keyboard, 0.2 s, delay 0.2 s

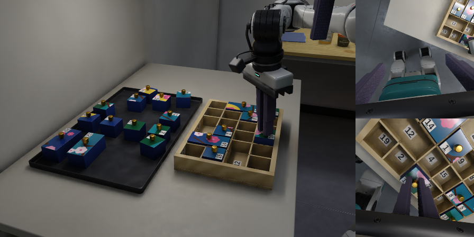R 217 405 693, 12 99 5, -36 0 93, 13. L 236 122 440, 0 100 0, -19 0 98, 128. Base. Camera 484, 0 48 88, 100 1 0

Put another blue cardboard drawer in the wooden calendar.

R> f6 x13
